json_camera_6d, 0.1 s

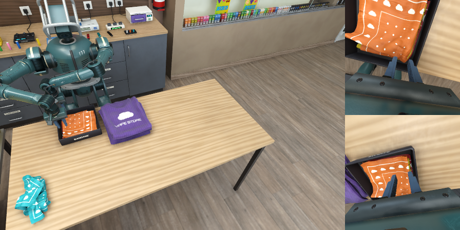R -663 60 1254, -3 62 78, -91 30 -27, 30. L -722 -24 1360, 8 73 68, -91 34 -26, 29. Base. Camera 1102, 6 -69 -72
{"right": {"position": [-0.663, 0.060, 1.254], "rotation": [0.407, 0.721, -0.560, -0.913, 0.304, -0.272], "gripper": 0.030}, "left": {"position": [-0.722, -0.024, 1.360], "rotation": [0.416, 0.593, -0.689, -0.906, 0.337, -0.257], "gripper": 0.029}, "base": [0.000, 0.000, 0.000]}

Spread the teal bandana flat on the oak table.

{"right": {"position": [-0.666, 0.053, 1.224], "rotation": [0.370, 0.694, -0.618, -0.928, 0.247, -0.277], "gripper": 0.031}, "left": {"position": [-0.717, -0.039, 1.347], "rotation": [0.418, 0.590, -0.691, -0.906, 0.324, -0.271], "gripper": 0.029}, "base": [0.000, 0.000, 0.000]}
